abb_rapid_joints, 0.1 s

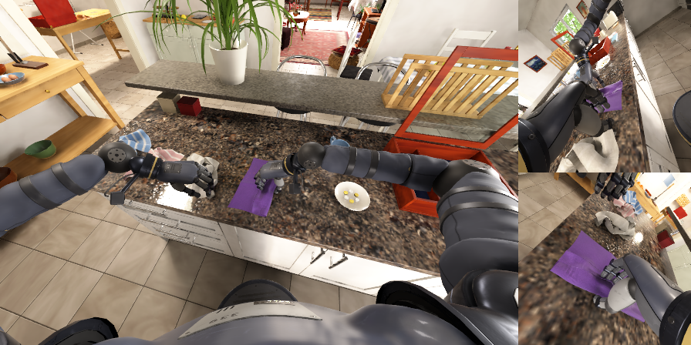R joints 67 47 -86 113 69 -47 2, 464 -77 18, 1 0 -100, 43 90 0, 41, tips 15 19 124, 21 75 125, 4 75 125, -13 75 122, -28 77 109. L joints 63 64 -75 113 121 -51 -61, 419 138 92, -1 -29 -96, 2 96 -29, 20, tips 15 -29 124, 21 -64 125, 4 -64 125, -13 -64 122, -27 -67 109. Torso joints 751. Base. Head -6 52. Camera 125 -7 546, 62 -6 -78, -10 -100 0
T_ROB_R: MoveAbsJ [66.9,47.1,-85.8,113.1,68.9,-47.2,2.3], vmax, fine, tool0;
T_ROB_R: g_MoveTo 40.8;
T_ROB_R: Set_thumb [15.3,19.0,124.1];
T_ROB_R: Set_index [21.1,74.6,125.1];
T_ROB_R: Set_middle [4.3,75.1,125.0];
T_ROB_R: Set_ring [-12.8,75.0,121.6];
T_ROB_R: Set_little [-27.7,76.8,109.0];
T_ROB_L: MoveAbsJ [63.0,63.9,-74.6,113.5,120.9,-50.8,-60.7], vmax, fine, tool0;
T_ROB_L: g_MoveTo 20.2;
T_ROB_L: Set_thumb [15.3,-29.0,124.2];
T_ROB_L: Set_index [21.1,-64.2,125.3];
T_ROB_L: Set_middle [4.2,-64.2,125.2];
T_ROB_L: Set_ring [-12.9,-64.5,122.0];
T_ROB_L: Set_little [-27.4,-66.6,109.5];
Set_torso [751.1];
Set_base [0.0,0.0,0.0];
Set_head [-5.7,51.7];

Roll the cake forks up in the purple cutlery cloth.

T_ROB_R: MoveAbsJ [67.5,47.0,-85.5,113.4,69.4,-47.9,2.6], vmax, fine, tool0;
T_ROB_R: g_MoveTo 40.9;
T_ROB_R: Set_thumb [15.2,19.8,124.2];
T_ROB_R: Set_index [21.2,74.4,125.0];
T_ROB_R: Set_middle [4.3,74.1,125.0];
T_ROB_R: Set_ring [-12.8,74.4,121.5];
T_ROB_R: Set_little [-27.6,76.8,109.0];
T_ROB_L: g_MoveTo 20.0;
T_ROB_L: Set_thumb [15.3,-29.2,124.2];
T_ROB_L: Set_index [20.9,-64.9,125.3];
T_ROB_L: Set_middle [4.2,-64.1,125.2];
T_ROB_L: Set_ring [-12.9,-64.7,122.1];
T_ROB_L: Set_little [-27.3,-66.8,109.5];
